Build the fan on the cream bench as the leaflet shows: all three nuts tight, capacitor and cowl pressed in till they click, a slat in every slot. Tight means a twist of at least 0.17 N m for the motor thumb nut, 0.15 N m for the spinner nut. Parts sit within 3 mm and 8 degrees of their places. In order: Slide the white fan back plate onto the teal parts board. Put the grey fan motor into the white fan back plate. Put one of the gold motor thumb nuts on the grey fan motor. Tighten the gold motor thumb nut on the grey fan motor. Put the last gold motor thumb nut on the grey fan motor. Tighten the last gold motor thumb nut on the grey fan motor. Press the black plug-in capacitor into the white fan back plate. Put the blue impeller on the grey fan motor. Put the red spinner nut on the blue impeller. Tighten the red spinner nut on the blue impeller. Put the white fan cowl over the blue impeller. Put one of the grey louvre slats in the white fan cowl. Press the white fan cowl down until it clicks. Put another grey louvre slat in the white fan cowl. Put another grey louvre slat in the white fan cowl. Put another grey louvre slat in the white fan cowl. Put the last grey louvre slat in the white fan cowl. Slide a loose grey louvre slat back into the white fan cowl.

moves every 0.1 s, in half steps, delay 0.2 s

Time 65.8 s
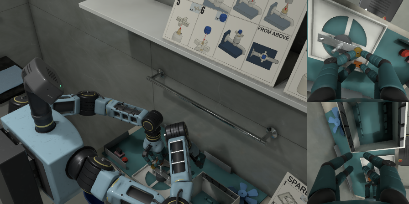C537 R523768509528594519418534453023t519481631i519520631m481519631r481481631e502731424 L486796545500600500409500542010t519513631i519487631m481487631r481513631e416740578

L480494502500392500500t500501500i500500499
L476496501500370500500i500503498e486516509
L475500497500360500500
L476498495500356500500
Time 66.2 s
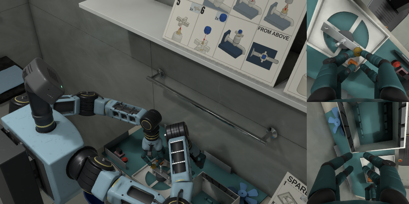C537 R523768509528594519418534453023t519481631i519520631m481519631r481481631e502731424 L483795545500600500400500494013t519513631i519484632m481487631r481513631e414743579

L479500488500356502500
L480500484500356500500i500501500
L484500481500356500500e495526487
L487500478500356500500e498526482
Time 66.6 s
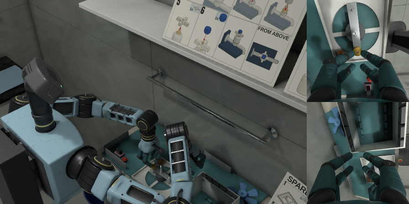C537 R524768509528594519418534453023t519481631i519520631m481519631r481481631e502730424 L480795544500600500436500424012t519514631i519486631m481487631r481513631e412747579

L493498477500356500500e503524477
L497498476500356500500e504526471
L500504482500380500500
L499514488500424500500
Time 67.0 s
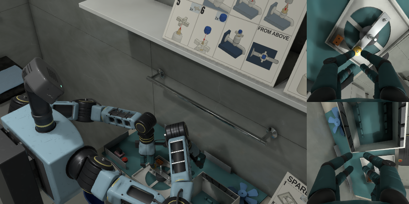C537 R523768509528594519418534453023t519481631i519520631m481519631r481481631e502730424 L479795540500600500512500401012t519514631i519486631m481487631r481513631e412751576

L498518498500486500500
L496512509500548500500
L495508515500594500500
L498508519500618500500
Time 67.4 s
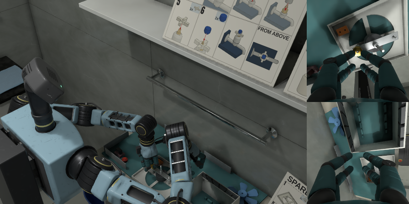C537 R523768509528594519418534453023t519481631i519520631m481519631r481481631e502730424 L479796539500600500533500406011t519514631i519487631m481487631r481513631e412753574

L502508520500628500500e501474524
L505508521498630500500e503472522
L508508519498630502500e506470517
L512506516498630502500i500498502
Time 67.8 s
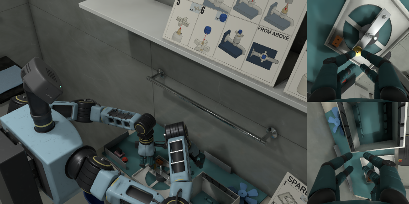C537 R523768509528594519419534453023t519481631i519520631m481519631r481481631e502731424 L479796542501600501468501405010t519514631i519488630m481487631r481513631e412749578

L515506513500632502500t499499499i500497502
L516506509500632500500
L515508505500610500500
L509506502500572500500i500496503
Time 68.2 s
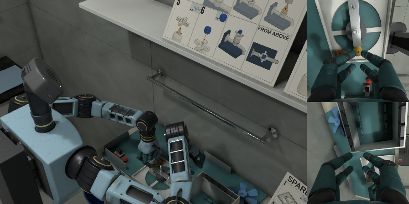C537 R523768509528594519418534453023t519481631i519520631m481519631r481481631e502731424 L481796545501600500413501451009t518514631i519488630m481487631r481513631e413745580

hold
L500508498500514502500i500495503
Lt500500501
L497508497i500494503
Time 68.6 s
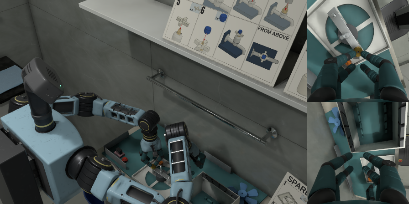C537 R523768509528594519418534453023t519481631i519520631m481519631r481481631e502731424 L483796546501600500402501479009t518513630i519489630m481487631r481513631e414743580

L497506497t501502501i500491503m500497500r500503500
L497500497t501503501i500490503
L495494497500494500500t501504501i500489503
L493492495500468500500t500503500i500489503
L487494497500438500500t500501500
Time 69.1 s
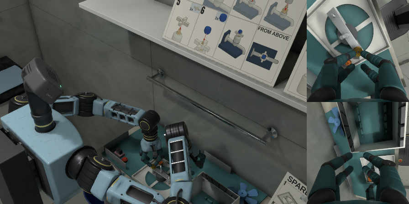C537 R523768509528594519418534453023t519481631i519520631m481519631r481481631e502731424 L483796545500600500402500479012t519515631i519487631m481485631r481516631e414743579

L485496495500416500500i500502499e494508501
L482498494500410500500t500499500i500505498
L489498494500434500500i500505498
L493500495500462500500
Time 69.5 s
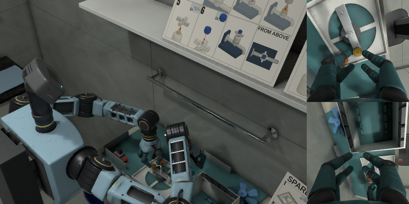C537 R524768509528594519418534453023t519481631i519520631m481519631r481481631e502730424 L481795544500600500415500448021t519517632i519480633m481484631r481516631e413745580

L496498499
hold
hold
hold
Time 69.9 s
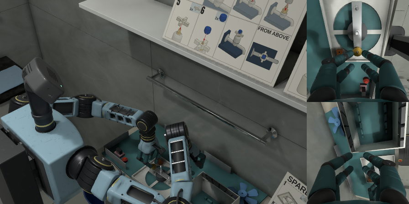C537 R524768509528594519418534453023t519481631i519520631m481519631r481481631e502730424 L480795544500600500429500429017t519516632i519483631m481484631r481516631e413746580

L498508500t500496499i500505499m500504499r500496499
L498516500t500488495i500517493m500516493r500484493
L498520498t500495498i500506498m500506498r500494498
L496518499500502500500t500489495i500517492m500517492r500483492
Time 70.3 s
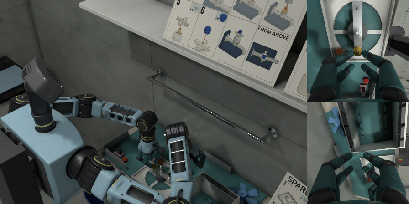C537 R523768509528594519418534453023t519481631i519520631m481519631r481481631e502730424 L480796544500600500429500429007t519511630i519488630m481489630r481511630e412746580

L498518502500518500500t500481490i500529482m500524485r500476485
L503518503500538502500t500478488i500534478m500527481r500472481
L505516505500554502500r500474482
L507516505501560504500t499478488m500526482
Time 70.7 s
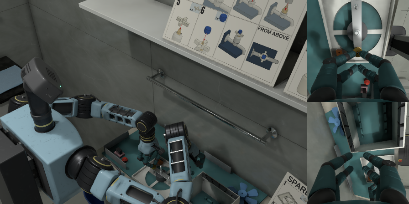C537 R523768509528594519419534453023t519481631i519520631m481519631r481481631e502730424 L480796544501600500424501435007t519511629i519488629m481495627r481505627e412746580

L507516503503562503500
L507516503502560502500
L504516501502544502500
hold
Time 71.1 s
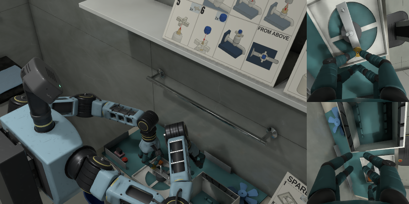C537 R523768509528594519419534453023t519481631i519520631m481519631r481481631e502730424 L482796545501600499407501463007t520511629i519488629m481495627r481505627e413744580

hold
hold
hold
hold
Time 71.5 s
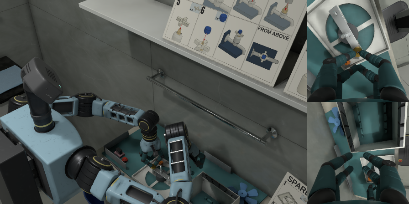C537 R523768509528594519419534453023t519481631i519520631m481519631r481481631e502730424 L482796545501600499404501473007t520511629i519488629m481495627r481505627e413744580

L502516498502522502500
L504516499502540502500
L506516499502552502500
L508516498502554502500
L505516497502542502500
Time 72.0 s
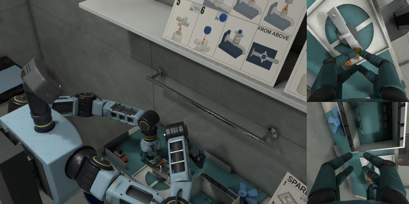C537 R523768509528594519418534453023t519481631i519520631m481519631r481481631e502730424 L483796546501600499401501484007t520511629i519488629m481495627r481505627e414743579

hold
hold
hold
L498516500
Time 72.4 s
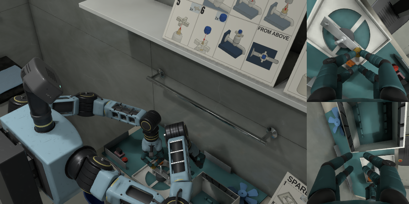C537 R523768509528594519418534453023t519481631i519520631m481519631r481481631e502730424 L484796545500600499400500505006t520511629i519488629m481495627r481505627e415742579

hold
L500516500502512500500
L504516499502532500500e505494497
L506516499502552500500
L507516496502564502500
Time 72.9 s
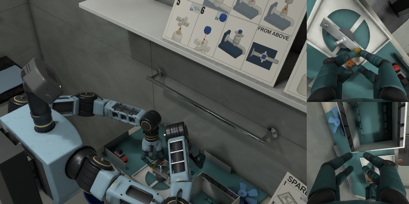C537 R523768509528594519418534453023t519481631i519520631m481519631r481481631e502730424 L484796545500600499400500508006t521511629i519488629m481495627r481505627e415742579

L507516496502556500500
L503516497504538499500
hold
hold
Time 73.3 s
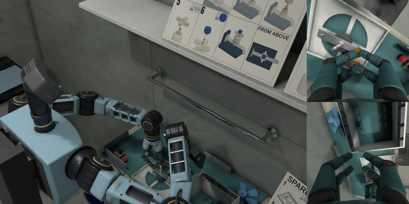C537 R523768509528594519418534453023t519481631i519520631m481519631r481481631e502731424 L485796545500600499407500537006t521511629i519489629m481495627r481505627e416740578

hold
L498516498502504500500
L498514498i500533479
L498500498502502500500t498484492i500525486m500518489r500482489
L498488498502500500500t498496499i500509497m500502499r500499499
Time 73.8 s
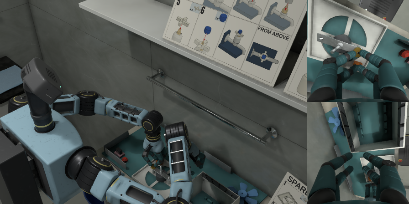C537 R523768509528594519418534453023t519481631i519520631m481519631r481481631e502731424 L486796545500600499409500541006t521511629i519488629m481495627r481505627e416740578

L498484498t498506501i500496501m500489503r500511503
Lt498507502i500493502m500488504r500512504
R494498499500500500500 L496490501t499507501m500490503r500510503
Lt499503501
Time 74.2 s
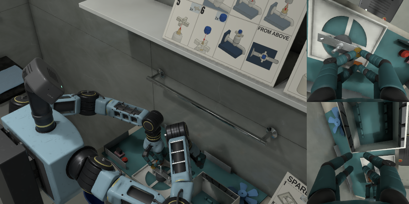C537 R524768509528594519418534453023t519481631i519520631m481519631r481481631e502731424 L486795545500600500409500541009t519513630i519489629m481490629r481510629e416739578

Li500498500
hold
R503498503t500494500i500505500m500506500r500494500 L494494501
R509494512 L491486506
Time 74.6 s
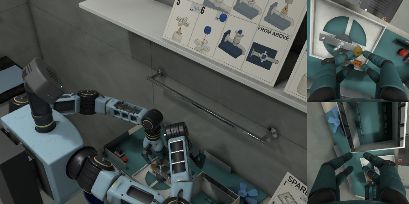C537 R523768509528594519418534453023t519481631i519520631m481519631r481481631e502731424 L486794545500600500409500541020t518518631i519482631m481483631r481517631e416739578

R521500528m500505500 L482478518502500498500
R533512546500502500500 L467474534502500491500
R544524558505514503500 L449474554506500482500
R547528565511536506500 L430476573508500472500e410500594
